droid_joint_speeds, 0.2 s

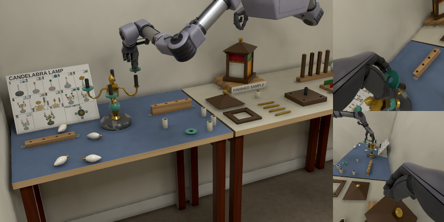R joints 4 47 129 83 -83 -6, 395 -256 376, -21 25 -94, 66 75 5, 0, tips 15 41 124, 21 52 125, 5 49 125, -12 41 60, -27 39 55. L joints 2 53 104 70 -66 -26, 475 448 290, 0 0 -100, -82 58 -1, 51, tips 15 -13 124, 23 -79 125, 5 -79 126, -12 -43 56, -28 -40 51. Torso joints 710. Base. Camera -996 1482 831, 71 -58 -40, -65 -75 -5

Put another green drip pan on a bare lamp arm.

[0.01, -0.01, -0.01, 0.00, -0.01, 0.00, 1.00, 0.000, 0.000, 0.000, 0.000, 0.000, 0.000, 0.000, 0.000, 0.000, 0.000, 0.000, 0.000, 0.000, 0.000, 0.000, 0.02, -0.01, -0.01, -0.01, -0.01, 0.00, 0.63, 0.000, 0.000, 0.000, 0.000, 0.000, 0.000, 0.000, 0.000, 0.000, 0.000, 0.000, 0.000, 0.000, 0.000, 0.000, 0.000, 0.000, 0.000, 0.00]
